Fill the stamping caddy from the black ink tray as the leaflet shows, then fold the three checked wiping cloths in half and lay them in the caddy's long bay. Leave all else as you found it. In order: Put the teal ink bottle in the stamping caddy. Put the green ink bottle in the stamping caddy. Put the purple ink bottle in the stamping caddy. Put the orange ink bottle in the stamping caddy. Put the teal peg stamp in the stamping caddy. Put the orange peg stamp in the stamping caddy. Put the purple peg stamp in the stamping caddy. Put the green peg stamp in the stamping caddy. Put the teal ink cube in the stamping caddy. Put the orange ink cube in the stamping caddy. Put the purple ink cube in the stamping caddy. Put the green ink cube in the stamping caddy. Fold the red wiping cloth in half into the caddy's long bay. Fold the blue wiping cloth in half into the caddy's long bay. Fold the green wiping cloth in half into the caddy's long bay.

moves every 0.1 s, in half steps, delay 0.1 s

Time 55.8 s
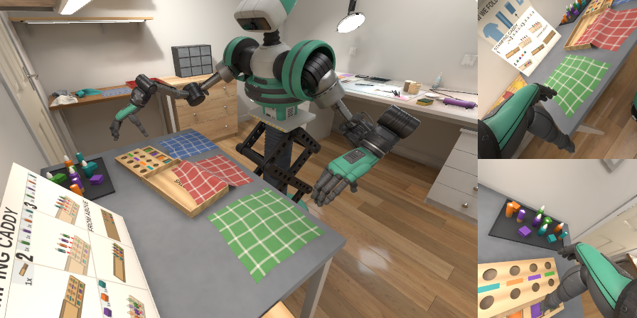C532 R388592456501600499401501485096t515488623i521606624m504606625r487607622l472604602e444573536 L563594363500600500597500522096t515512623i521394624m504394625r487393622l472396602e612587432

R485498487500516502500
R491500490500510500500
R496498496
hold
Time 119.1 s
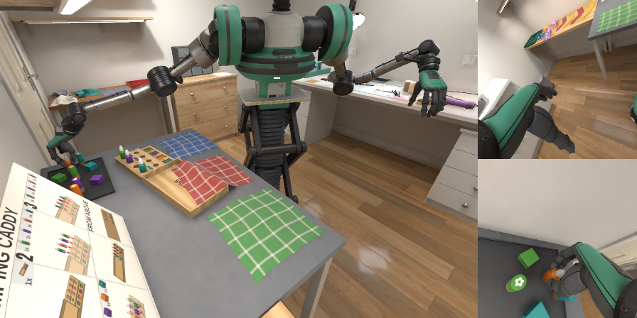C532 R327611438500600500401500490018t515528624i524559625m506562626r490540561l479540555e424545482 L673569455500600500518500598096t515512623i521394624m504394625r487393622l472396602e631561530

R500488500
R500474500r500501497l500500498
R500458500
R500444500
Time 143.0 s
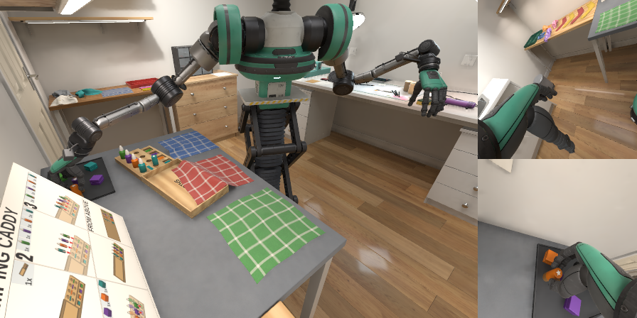C532 R362610394500600500401500484019t515528624i524562626m506562625r490540566l478539559e430553472 L673569455500600500518500598096t515512623i521394624m504394625r487393622l472396602e631561530

Rt500499500i500494500m500500499
Rt500501499i500499499m500499499
Rt501509498i499497498m500496498r500500499
Rt502516496i499496498m500493498r500500497l501500497
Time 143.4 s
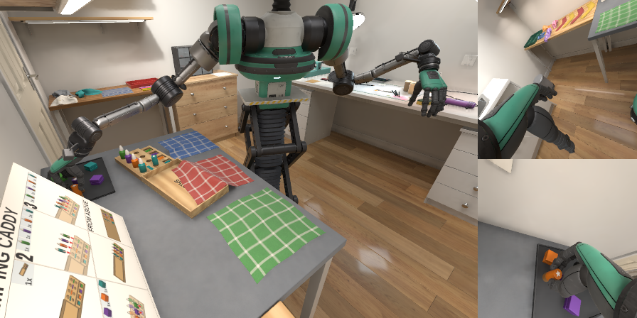C532 R362610394500600500401500484017t515527625i524557626m506561625r490540566l478539559e430553472 L673569455500600500518500598096t515512623i521394624m504394625r487393622l472396602e631561530

Rt501514497
R500498500r500500497
R500490500i499494498r500500497l501501497
R500476500m499492497
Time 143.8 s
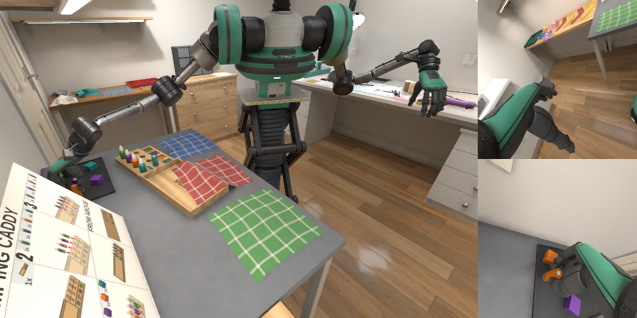C532 R362610394500600500401500484014t515530624i524559625m506561626r490540563l479539556e430553472 L673569455500600500518500598096t515512623i521394624m504394625r487393622l472396602e631561530

R502460502r500500497
R506448506i498494498r500500497l500500498
R517444523t501513496l500500498e492494537
R530442542t501514496i498494498r500501497e497500556
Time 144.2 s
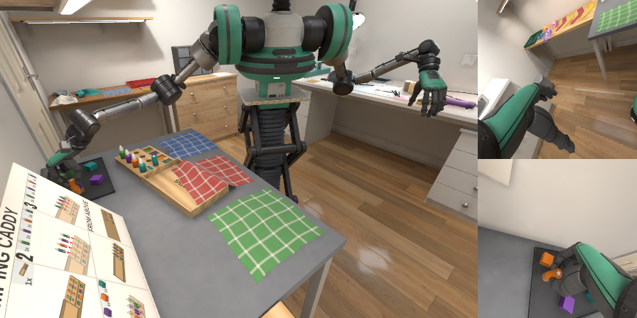C532 R363602394500600500401500484014t515530624i524558625m506560626r490540560l479540554e429552474 L673569454500600500518500598096t515512623i521394624m504394625r487393622l472396602e631561530

R543442560500502500500t501516495i499493497m500491496l500501499e508508570
R552442567502504500500t501517495i499492497l500501499
R559462579502510498500r499501499
R565486585504516498500l500501499
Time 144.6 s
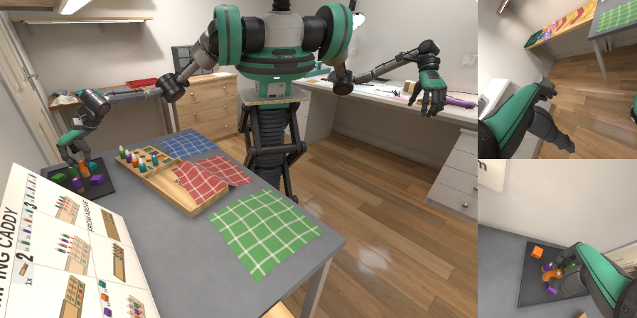C532 R372589407499600500401499486013t515530624i524558625m506560625r490541557l479541552e432554491 L673569455500600500518500598096t515512623i521394624m504394625r487393622l472396602e631561530

R567500588504518498500
R567500588504518498500r500502499e544516570
R567500590504520498500e546510570
R567500590504520498500e552508567
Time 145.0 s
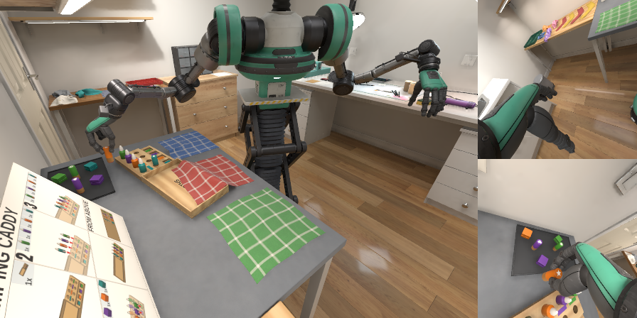C532 R386588425500600501400500498013t515530624i524558625m506560625r490542556l478542551e442558506 L673569454500600500518500598096t515512623i521394624m504394625r487393622l472396602e631561530

R567500588504520498500e558504565
R565506585504518496500e560500563
R554526569504514498500
R539546552504508498500
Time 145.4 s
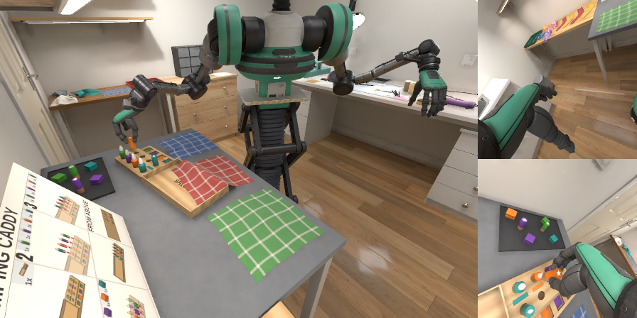C532 R398589441501600503401501510013t515530624i524558625m506560625r490543556l478542551e451558517 L673569455500600500518500598096t515512623i521394624m504394625r487393622l472396602e631561530

R522558529
R509556512
R502546504
R502532502
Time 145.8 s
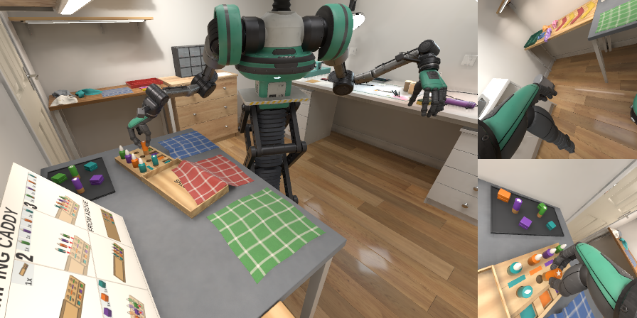C532 R404600448502600504401502514013t515530624i524558625m506560625r490543556l478542551e460559523 L673569455500600500518500598096t515512623i521394624m504394625r487393622l472396602e631561530

R502524500
R500518500
Ri498493498m500490495e496498502
hold
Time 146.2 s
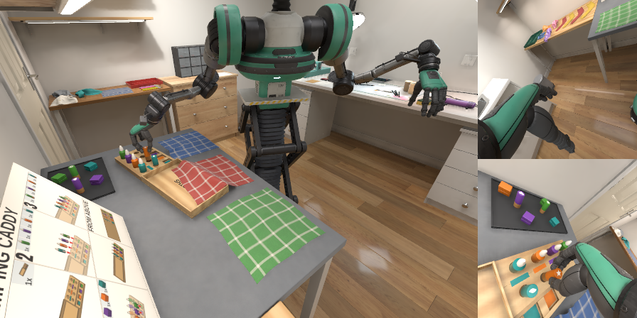C532 R404605448502600504401502514013t515530624i524558625m506560625r490543556l478542551e461559523 L673569455500600500518500598096t515512623i521394624m504394625r487393622l472396602e631561530

R500500498
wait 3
R500500500
R500502500
R500504500
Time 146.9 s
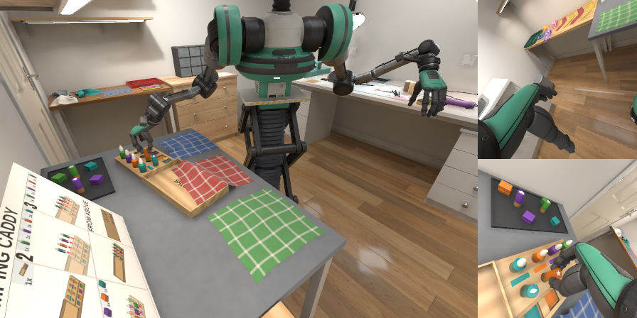C532 R404605448502600504401502514013t515530624i523558625m506560625r490543556l478542551e461559523 L673569455500600500518500598096t515512623i521394624m504394625r487393622l472396602e631561530

R500504500
R500504500
R500504500
R500504500
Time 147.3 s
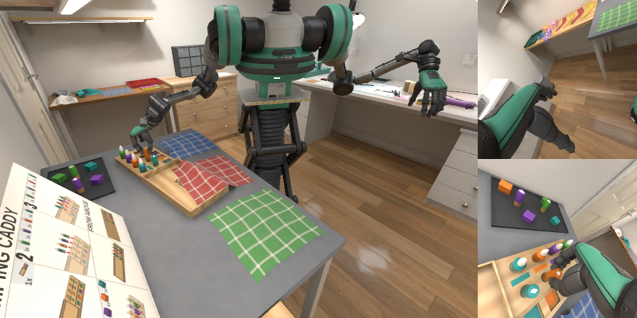C532 R404606448502600504401502514013t515530624i523558625m506560625r490543556l478542551e461559523 L673569455500600500518500598096t515512623i521394624m504394625r487393622l472396602e631561530

R500504500
R500504500e494494502
R500504500e488490505
R500502500e490490503
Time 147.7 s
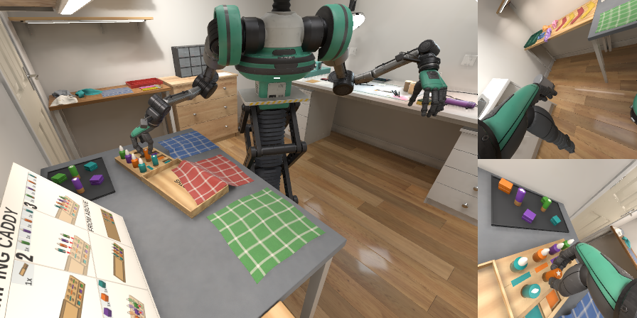C532 R404607448502600504401502514013t515530624i523558625m506560625r490543556l478542551e460558523 L673569455500600500518500598096t515512623i521394624m504394625r487393622l472396602e631561530

hold
hold
hold
R500504500
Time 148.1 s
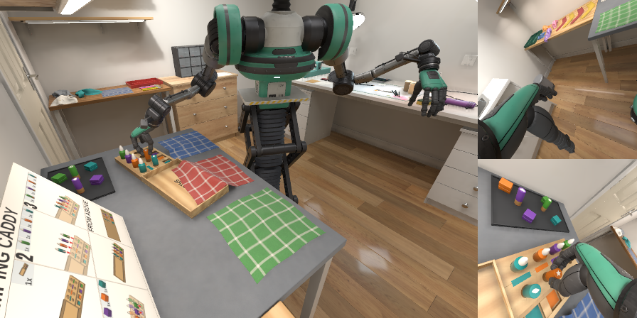C532 R404608448502600504401502514013t515530624i523558625m506560625r490543556l478542551e459558523 L673569455500600500518500598096t515512623i521394624m504394625r487393622l472396602e631561530

R500506500t500516495i499494498
R500508500
R500508500
R500506500
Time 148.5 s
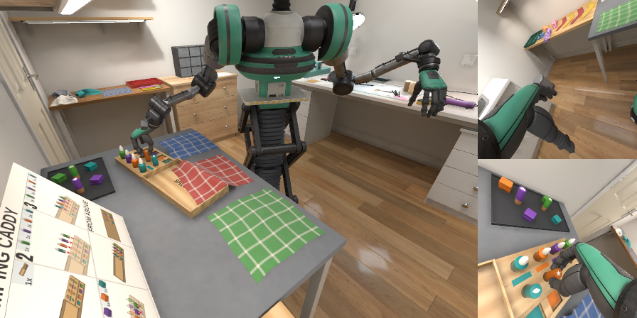C532 R404609448502600504401502514013t515530624i524558625m506560625r490543556l478542551e460558523 L673569455500600500518500598096t515512623i521394624m504394625r487393622l472396602e631561530

R500506500
hold
hold
Rt500513496i499496498m500492496
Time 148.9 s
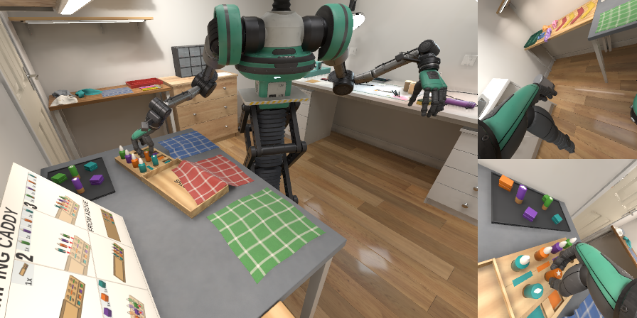C532 R404610448502600504401502514013t515530624i524558625m506560625r490543556l478542551e460558523 L673569455500600500518500598096t515512623i521394624m504394625r487393622l472396602e631561530

Rt500504499i500498500m500497499
Rt500499500i500501500m500501500
Rt500499500i500501500m500501500
Rt500499500i500502500m500502500
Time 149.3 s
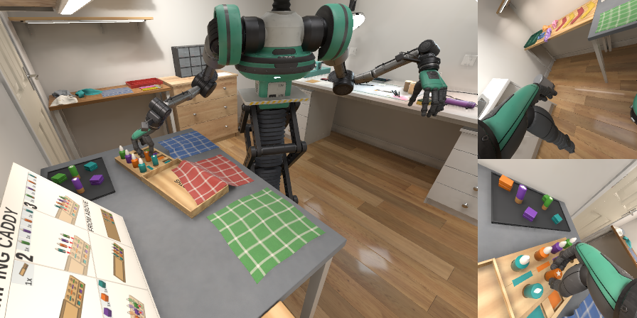C532 R404610448502600504401502514015t515529624i524558626m506560625r490543556l478542551e460558523 L673569455500600500518500598096t515512623i521394624m504394625r487393622l472396602e631561530

Rt500498500i500503500m500502500
Rt500495500i500508500m500507500r500499501l500499501
Rt500490500i500514500m500512500r500499502
Rt500492500r500498506l501498505
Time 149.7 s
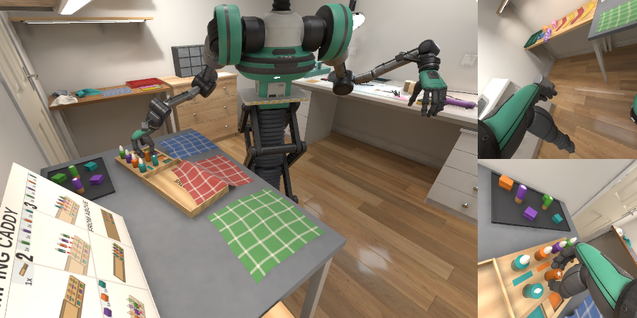C532 R404610448502600504401502514029t515523624i524567625m506568625r490542557l478541552e460558523 L673569455500600500518500598096t515512623i521394624m504394625r487393622l472396602e631561530

Rt500496500r500499504l501499504
Rr500499507l501498504
Rl500499504
Rr500499504l500500504
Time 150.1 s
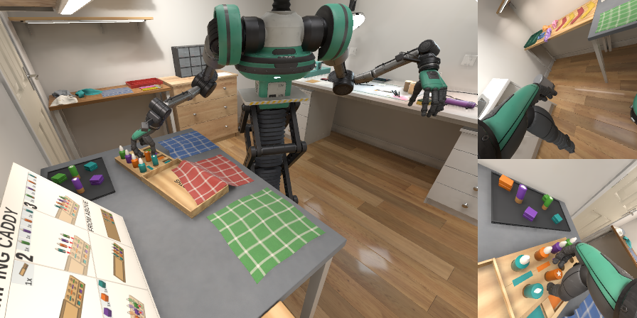C532 R404610448502600504401502514040t515519624i524574625m507574625r490541564l479539557e460558523 L673569455500600500518500598096t515512623i521394624m504394625r487393622l472396602e631561530

Rr500500502
hold
hold
R500488500
R500476500
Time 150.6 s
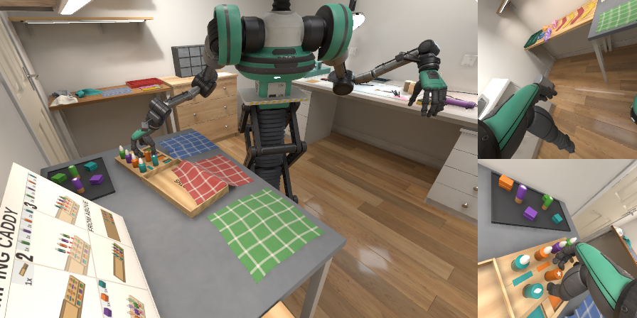C532 R404610448502600504401502514040t515519624i524574625m507574625r490540566l478539559e460558523 L673569455500600500518500598096t515512623i521394624m504394625r487393622l472396602e631561530

R500460498
R498452498
R489450489e477496491
R475458475500500500500e465500478
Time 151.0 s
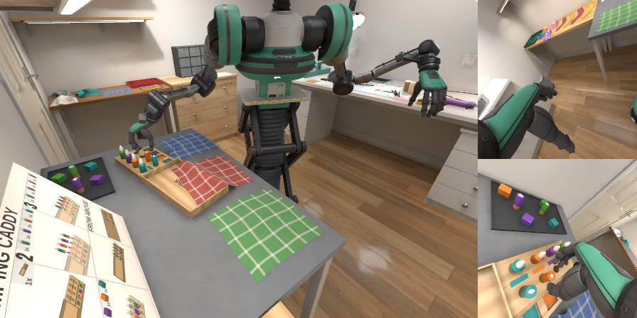C532 R403600447502600504401502514040t515519624i524574625m506574625r490541566l478539560e458557523 L673569455500600500518500598096t515512623i521394624m504394625r487393622l472396602e631561530

R455476456498500500500e453506457
R439494441e449510441
R428504430498498500500e444508429
R424504424498498502500e444502425
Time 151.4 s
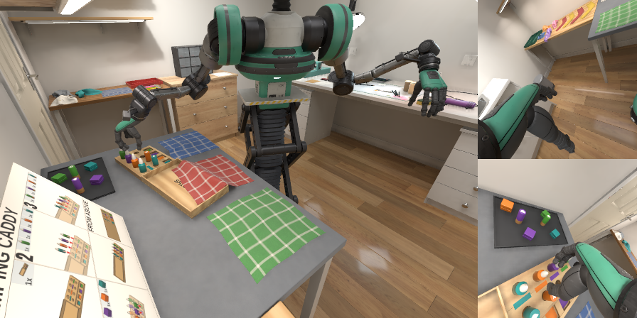C532 R392598436502600503401502513040t515519624i524574625m506574625r490541566l478539560e447559511 L673569455500600500518500598096t515512623i521394624m504394625r487393622l472396602e631561530

R422504424498498502500e445496421
R422502424498498502500e449492421
R422502424498498502500e453486418
R424504424496498504500e457482420
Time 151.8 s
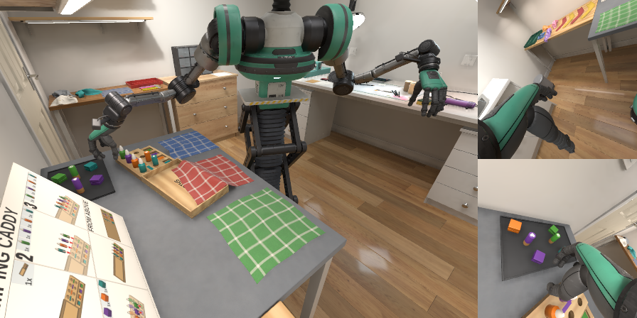C532 R375598421502600502401502512040t515519624i524574625m506574625r490541566l478539560e436557494 L673569455500600500518500598096t515512623i521394624m504394625r487393622l472396602e631561530

R430504430496498504500
R439504439
R449502449498498502500
R458502460
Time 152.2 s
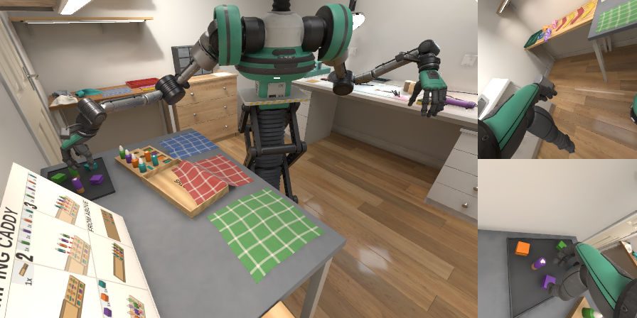C532 R362599408501600501401501511040t515519624i524574625m506574625r490541566l478539560e430553480 L673569454500600500518500598096t515512623i521394624m504394625r487393622l472396602e631561530

R470502472498498502500
R481502481
R491502490
hold
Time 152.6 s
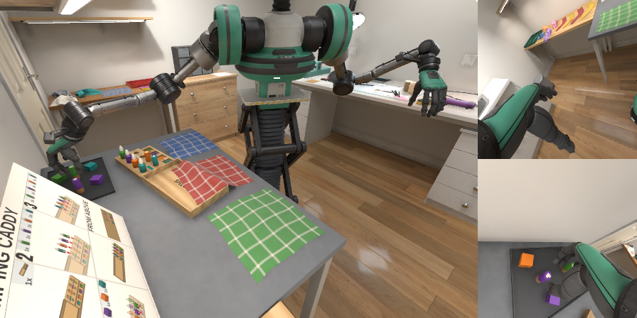C532 R357599404500600501401500510040t515519624i524574625m506574625r490541566l478539560e428551474 L673569454500600500518500598096t515512623i521394624m504394625r487393622l472396602e631561530

hold
hold
R500508500
R500516500
R500526500
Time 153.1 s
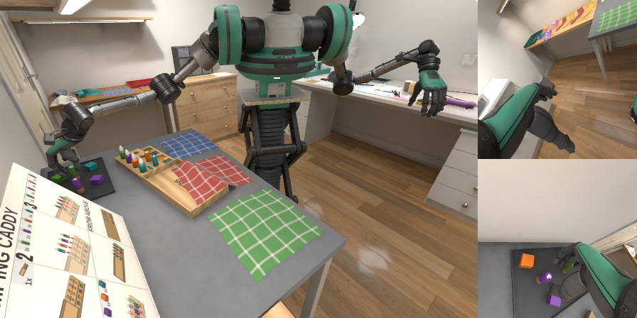C532 R357600403500600500401500510040t515519624i524574625m506574625r490541566l478539560e428551474 L673569455500600500518500598096t515512623i521394624m504394625r487393622l472396602e631561530

R502530500
R502532500
R500530500
R500526500
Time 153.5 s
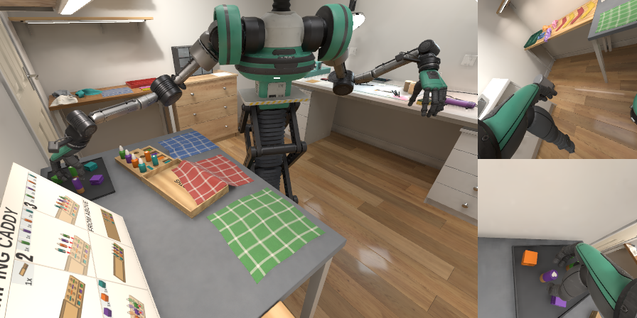C532 R357607403500600500401500510040t515519624i524574625m506574625r490541566l478539560e430552473 L673569455500600500518500598096t515512623i521394624m504394625r487393622l472396602e631561530

R500518500
R500510500
hold
hold
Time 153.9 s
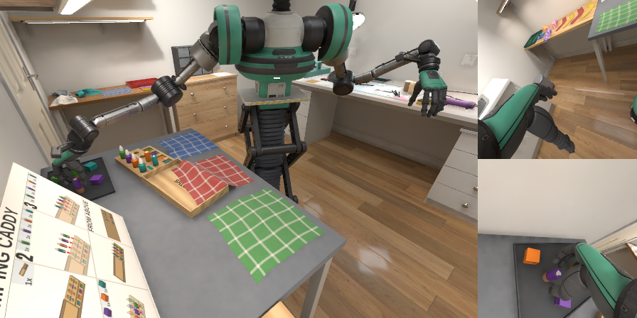C532 R357610403500600500401500510040t515519624i524574625m506574625r490541566l478539560e430553472 L673569454500600500518500598096t515512623i521394624m504394625r487393622l472396602e631561530

hold
Rt500506500i500495500m500495500
hold
Ri500495500m500495500
Rt500505500i500494500m500495500
Rt500504500i500494500m500495500
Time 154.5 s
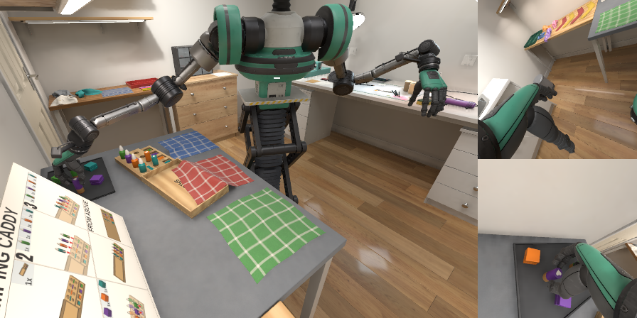C532 R357610403500600500401500510029t515525624i524569626m506569625r490541566l478539560e430553472 L673569455500600500518500598096t515512623i521394624m504394625r487393622l472396602e631561530

Rt500504500i500494500m500495500
Rt500505500i500494500m500495500
Rt500505500i500494500m500495500
Rt500505500i500494500m500495500
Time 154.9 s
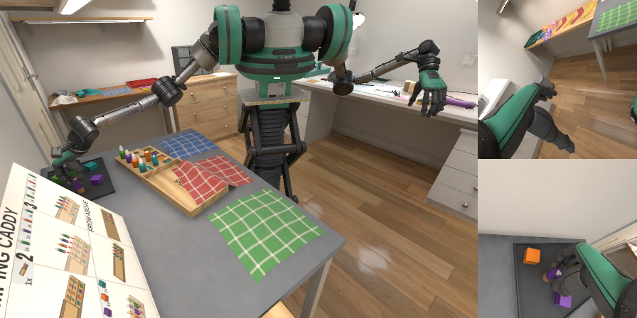C532 R357610403500600500401500510017t515530625i524561626m506563626r490541566l478539560e430553472 L673569455500600500518500598096t515512623i521394624m504394625r487393622l472396602e631561530

Rt500500499i500494500m500500499
Rt501506498i499497499m500497499
Rt501513496i498496498m499494497r500500498l501500498
Rt502518495i498495497m499492497r500500497
